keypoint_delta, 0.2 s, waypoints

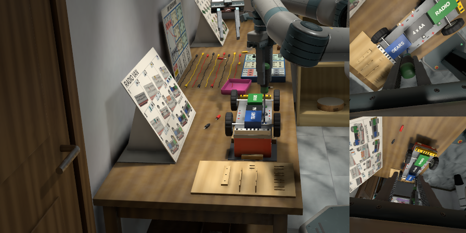R 187 444 1979, -1 75 -66, 100 0 -1, 52. L 264 514 1627, 1 100 0, 66 0 75, 29. Base. Camera 760, -2 36 93, 100 6 0

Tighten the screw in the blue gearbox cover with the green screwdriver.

R500500500500499500500500500 L500494500478500499518499499 B500500500
